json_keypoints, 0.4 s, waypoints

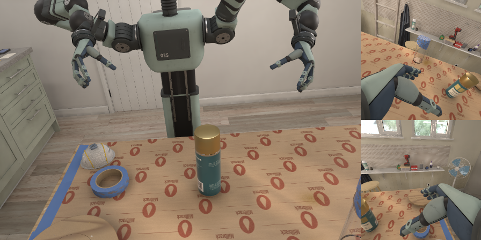R 551 -177 321, 38 64 -67, 87 -49 3, 81, tips 13 -10 103, 18 89 104, 3 90 105, -11 90 102. L 528 338 259, 34 -80 -50, -81 -52 27, 81, tips 13 10 103, 18 -89 104, 3 -89 105, -11 -90 102. Camera 1225 69 579, -84 -5 -54, 0 100 -9
{"right": {"points": [505.4, -253.3, 400.9, 507.7, -152.0, 319.3, 595.2, -201.6, 322.2], "thumb": [12.5, -10.4, 103.3], "index": [17.7, 89.0, 104.3], "middle": [3.3, 89.6, 105.3], "ring": [-10.5, 89.9, 102.2]}, "left": {"points": [486.6, 433.3, 318.5, 486.6, 311.9, 271.9, 568.5, 363.8, 245.2], "thumb": [12.6, 10.3, 103.3], "index": [17.7, -89.0, 104.3], "middle": [3.3, -89.5, 105.3], "ring": [-10.6, -90.1, 102.1]}}

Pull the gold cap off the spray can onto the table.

{"right": {"points": [563.9, -160.9, 380.9, 561.9, -59.5, 299.4, 651.0, -106.2, 301.2]}, "left": {"points": [573.8, 391.9, 240.6, 560.1, 269.4, 199.0, 651.9, 306.4, 181.3]}}
